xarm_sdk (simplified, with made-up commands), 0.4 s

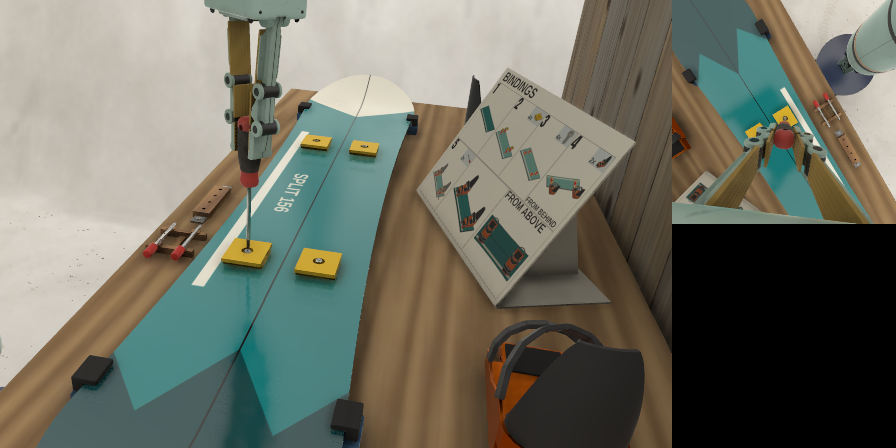R 26 -620 194, -4 1 -100, 66 75 -2, 31. Base. Camera -764 -834 483, 88 10 -46, 14 -99 7
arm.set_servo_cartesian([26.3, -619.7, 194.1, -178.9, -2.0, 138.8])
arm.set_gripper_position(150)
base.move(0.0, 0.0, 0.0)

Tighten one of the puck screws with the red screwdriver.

arm.set_servo_cartesian([27.0, -616.7, 194.1, -179.0, -2.1, 176.8])
arm.set_gripper_position(112)
